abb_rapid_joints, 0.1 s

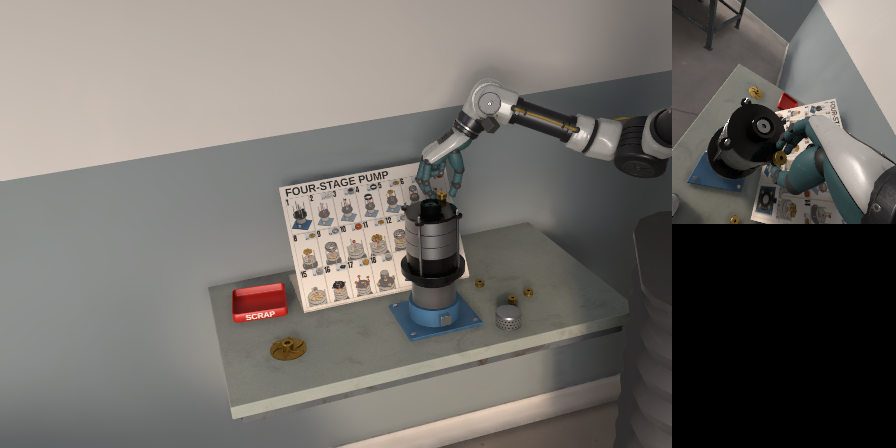R joints 18 46 95 56 -76 -15, 500 -438 282, 0 0 -100, 94 33 0, 27, tips 15 26 124, 24 68 125, 7 68 125, -10 40 64, -21 39 58. Torso joints 446. Base. Camera 259 943 880, 30 -85 -43, -95 -29 -9
MoveAbsJ [17.7,45.7,95.3,55.9,-75.7,-14.6], vmax, fine, tool0;
g_MoveTo 27.0;
Set_thumb [15.2,25.8,123.9];
Set_index [24.2,67.8,125.0];
Set_middle [6.5,67.7,125.5];
Set_ring [-9.7,39.8,64.5];
Set_little [-21.1,38.8,58.3];
Set_torso [446.4];
Set_base [0.0,0.0,0.0];

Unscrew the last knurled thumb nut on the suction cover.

MoveAbsJ [14.7,39.3,101.6,31.8,-77.5,15.1], vmax, fine, tool0;
g_MoveTo 27.1;
Set_thumb [15.2,25.3,123.8];
Set_index [24.2,68.3,124.9];
Set_middle [6.5,67.6,125.5];
Set_ring [-9.7,39.8,66.0];
Set_little [-21.2,39.0,59.4];
